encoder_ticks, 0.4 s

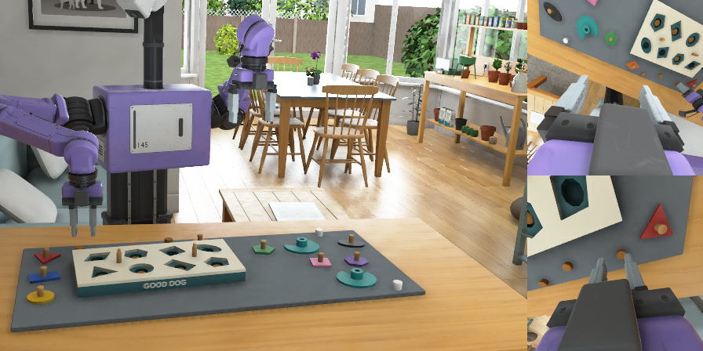R joints 135 72 39 123 -57 -91 89, 418 -310 73, 1 0 -100, -31 -95 0, 34. L joints 150 5 37 65 16 -112 67, 530 94 367, 0 0 -100, 0 -100 0, 94. Torso joints 804. Base. Camera 1970 -671 658, -84 47 -26, 48 88 5
3582,2867,2487,3446,1400,1015,3065,34,3751,2103,2464,2786,2228,768,2810,94,804,0,0,2048

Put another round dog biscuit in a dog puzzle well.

3588,2910,2464,3468,1370,1004,3060,34,3751,2103,2464,2787,2227,769,2809,94,804,0,0,2048
